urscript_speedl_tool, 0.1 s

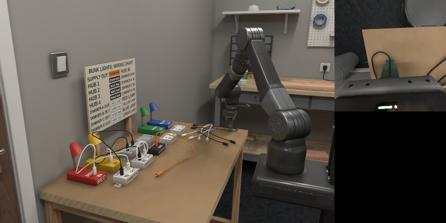R 359 555 1593, 1 100 0, -34 0 -94, 3. Base. Camera 567, 0 27 96, 100 1 0

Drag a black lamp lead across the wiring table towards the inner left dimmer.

speedl(in_tool([-0.016, -0.014, -0.142, 0.00, 0.00, 0.00]), a=5)
rq_move(255)
set_base([0.000, 0.000, 0.00])
